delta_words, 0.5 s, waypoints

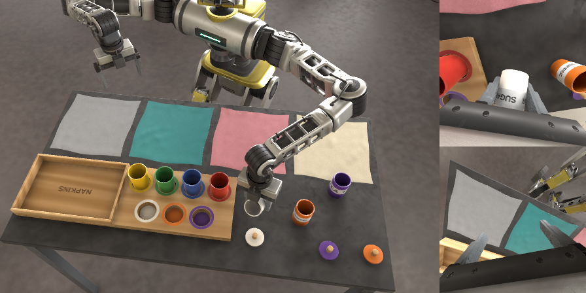R -320 831 844, 0 100 0, 87 0 49, 110. L 110 938 448, 6 100 -6, 88 -8 -46, 51. Base. Camera 1003, 0 82 57, 100 0 0

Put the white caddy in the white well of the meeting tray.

R left 1 up 1 tipaway 0 L right 7 down 1 away 4 tipnear 15 ccw 4 tipleft 7 close 9 B500500500
